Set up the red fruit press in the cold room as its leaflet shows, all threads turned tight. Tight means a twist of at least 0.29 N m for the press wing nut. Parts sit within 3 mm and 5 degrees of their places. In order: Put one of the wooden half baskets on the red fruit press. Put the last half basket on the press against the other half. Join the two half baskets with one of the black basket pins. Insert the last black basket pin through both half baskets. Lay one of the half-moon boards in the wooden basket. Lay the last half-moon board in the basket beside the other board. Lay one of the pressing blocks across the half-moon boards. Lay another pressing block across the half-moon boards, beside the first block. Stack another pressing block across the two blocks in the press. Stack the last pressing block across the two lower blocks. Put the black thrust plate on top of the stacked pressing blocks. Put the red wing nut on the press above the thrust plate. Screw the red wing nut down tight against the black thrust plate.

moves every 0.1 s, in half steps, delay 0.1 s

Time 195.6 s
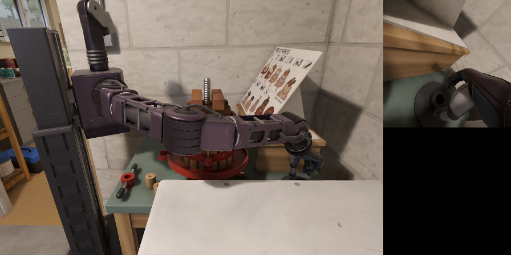C523 R578596385500600500587500549052t512507604i520571605m506572605r492534555l483532550e495544354

R498528501
R498518501
hold
hold
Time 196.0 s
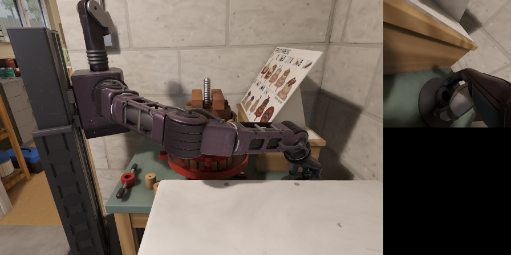C523 R578601385500600500587500550052t512507604i520571605m506572605r492534555l483532550e495546354

Rm499500500
Rt500506500i500495500m499495500
hold
Ri500495500m500495500
Rt500504500i500495500m500495500
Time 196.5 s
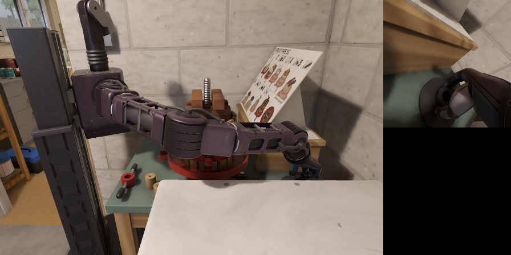C523 R578601385500600500587500550042t512512604i520566605m505567605r492534555l483532550e495546354

Rt500504500i500495500m500495500
Ri500495500
Rt500504500i500495500m500496500
R498500501t500504500i500495500m500496500
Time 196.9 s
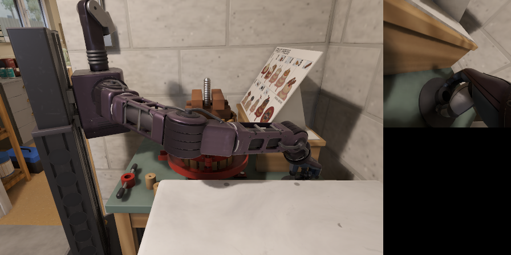C523 R578601385500600500587500550034t512515605i520561606m505562605r492534555l483532550e495546354

Rt500499500i499500500m500496500
Rt501506499i499497499m500498499
Rt502518496i499492498m500493498r500500498l500500499
Rt503528492i499486497m500489496l500500498
R498498501t503530490i499485496m500487495r500500497
R498488501i498484496m500486495l501500498
R498478501t502529490m500485495r500500498l501500498
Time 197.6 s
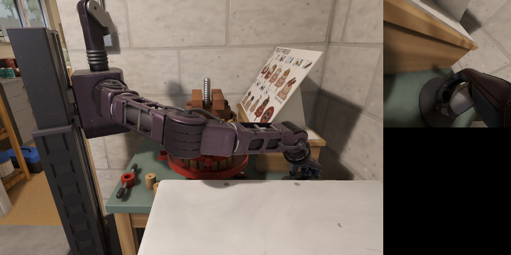C523 R577601385499600500587501550030t513518604i521560605m505561605r492534553l482533548e495546354

R500470503r500500498
R498472504r500500498l500500498
R497478502
Rr500500498l500500498
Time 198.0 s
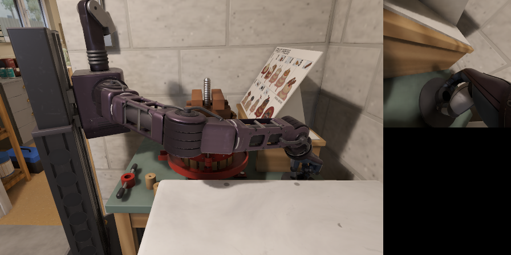C523 R578597385499600500587501550030t512518604i520560605m505561605r492533551l483533546e495544354

hold
hold
R498494501r499501499l500501499
R498488501e500492500
R498478501e500482500
